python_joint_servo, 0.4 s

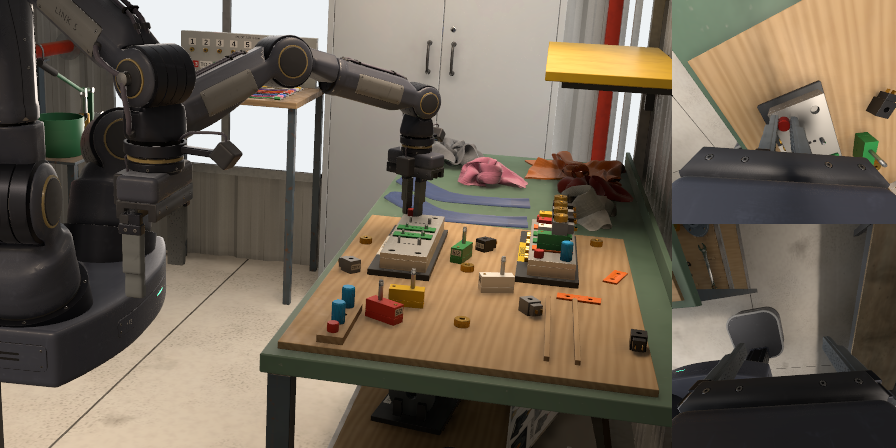R joints 86 -22 59 121 1 61 -22, 296 -315 204, 0 0 -100, -8 -100 0, 110. L joints 31 56 -12 38 -7 75 22, 550 575 68, 0 0 -100, 84 -54 0, 16. Torso joints 541. Base. Camera 626 -1330 562, -12 96 -27, 99 13 4
right.servo_j([1.500, -0.378, 1.038, 2.114, 0.020, 1.062, -0.392])
right.gripper.move(0.110)
left.servo_j([0.532, 0.971, -0.203, 0.660, -0.118, 1.304, 0.387])
left.gripper.move(0.016)
torso.move(0.541)
base.move(0.000, 0.000, 0.000)

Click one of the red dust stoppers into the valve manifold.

right.servo_j([1.503, -0.377, 1.045, 2.110, 0.018, 1.065, -0.388])
left.servo_j([0.538, 0.991, -0.202, 0.662, -0.116, 1.287, 0.387])
left.gripper.move(0.000)
torso.move(0.540)
